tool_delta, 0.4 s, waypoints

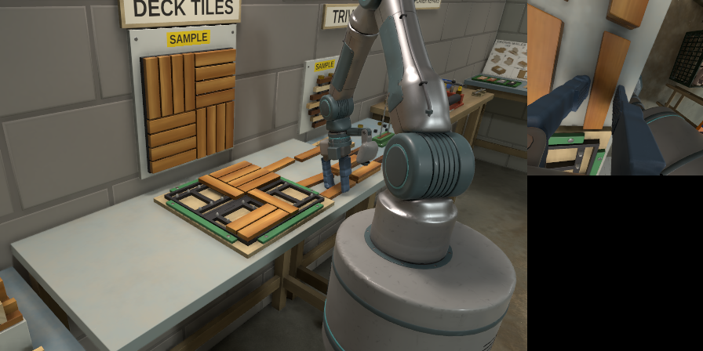R 275 562 1119, 19 97 -17, 72 -25 -64, 40. Base. Camera 582, 2 43 90, 100 -5 0

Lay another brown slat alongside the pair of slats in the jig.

R500500504500501500489 B500500500
